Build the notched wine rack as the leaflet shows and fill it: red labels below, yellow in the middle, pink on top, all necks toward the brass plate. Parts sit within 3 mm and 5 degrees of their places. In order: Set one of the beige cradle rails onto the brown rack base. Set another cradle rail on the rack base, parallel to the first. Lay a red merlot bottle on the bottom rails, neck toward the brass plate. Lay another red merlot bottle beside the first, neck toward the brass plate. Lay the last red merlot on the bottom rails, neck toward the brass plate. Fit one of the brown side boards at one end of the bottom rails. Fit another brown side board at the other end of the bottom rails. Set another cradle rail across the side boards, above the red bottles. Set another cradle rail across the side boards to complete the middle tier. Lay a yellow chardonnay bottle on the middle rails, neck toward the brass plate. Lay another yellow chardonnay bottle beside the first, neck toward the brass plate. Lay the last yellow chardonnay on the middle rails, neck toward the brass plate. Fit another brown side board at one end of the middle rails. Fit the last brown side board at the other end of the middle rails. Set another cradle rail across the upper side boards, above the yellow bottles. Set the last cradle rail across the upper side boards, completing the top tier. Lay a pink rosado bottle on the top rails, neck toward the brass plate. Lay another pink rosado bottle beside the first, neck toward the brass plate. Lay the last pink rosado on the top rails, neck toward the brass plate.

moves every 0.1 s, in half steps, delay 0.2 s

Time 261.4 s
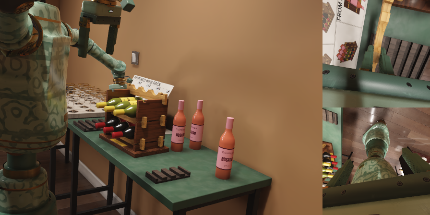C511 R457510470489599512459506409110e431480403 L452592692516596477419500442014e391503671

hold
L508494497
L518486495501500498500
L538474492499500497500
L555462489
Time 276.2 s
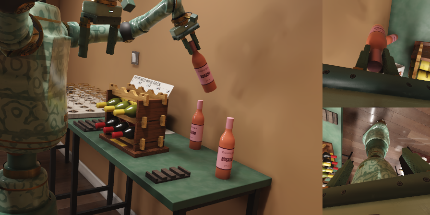C511 R458510470489599512459506409110e431480403 L535505601553582520425557467028e458492634

B493491508
B487485513
B483479518
B478474523
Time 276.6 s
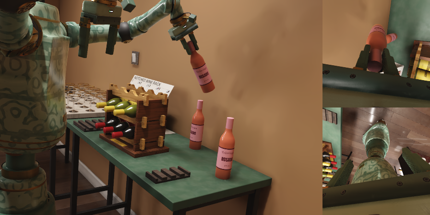C511 R457510469489599511461506408110e431480400 L531505601553582521425557465028e453492632

B475469527
B472466529
B471464531
B470463532
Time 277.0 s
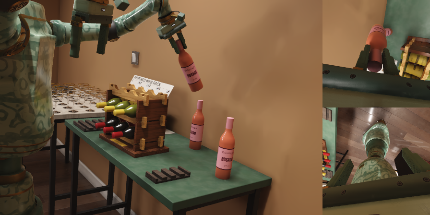C511 R453510462488599511467506406110e432480394 L518505599551582525428557461028e441492627

B470463532
B471464530
B474467528
B477471525
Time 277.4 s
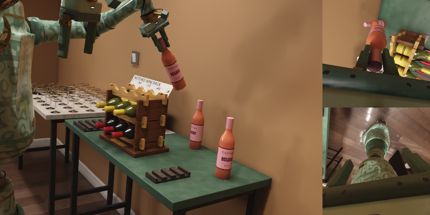C511 R447510451487599510477506403110e434480380 L498505594548582530432557454028e417492612

L499496502504500497500 B480476521
B484482516
B490488510
B495494505
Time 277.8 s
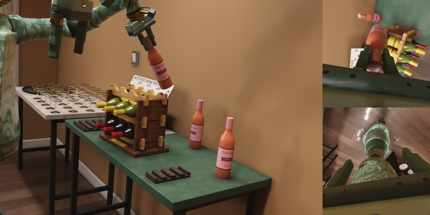C511 R444510444487599509483507402110e435480372 L487505589546582534435557450028e404492603

hold
hold
hold
hold
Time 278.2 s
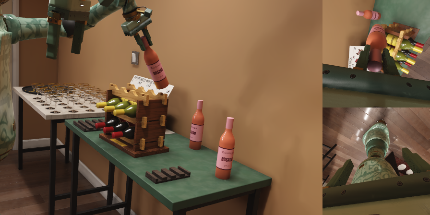C511 R444510443487599509484506402110e436480371 L485505589546582534436557449028e402492602

hold
hold
hold
hold
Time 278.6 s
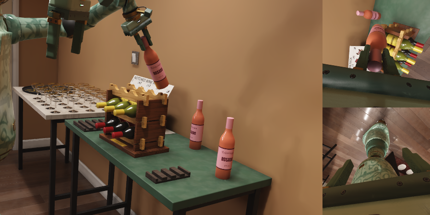C511 R444510443487599509484507402110e436480371 L485505589546582534436557449028e403492602

hold
L498494499504500496500
L502496501505502494500
L507498504507504490500
L510496507508506488500
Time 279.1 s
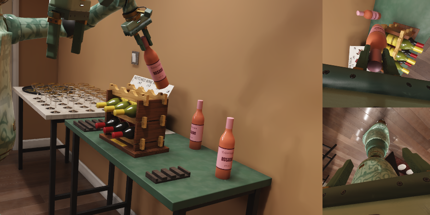C511 R444510443487599509484507402110e436480371 L485505589547581535436558450028e402492602

L513496509512508484500
L519496512515510478500
L523500512517512475500
L526500515518514473500
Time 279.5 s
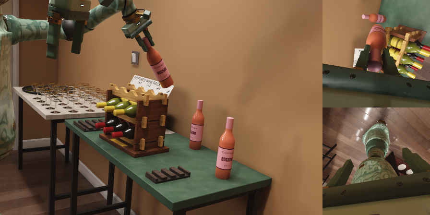C511 R444510443487599509484507402110e436480371 L488506591556574537440567457028e401497604

L524502514520514470500
L518504513520512468500
L505514507518508469500
L491522505518502469500
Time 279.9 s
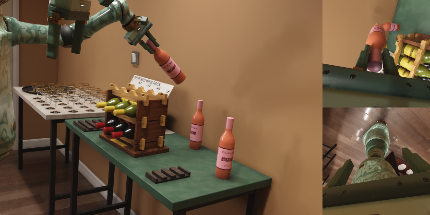C511 R444510443487599509484507402110e436480371 L494507594573556538452583471028e396506608

L474534498518496469500
L461544494518492469500
L448556488517490470500
L436562484517486470500
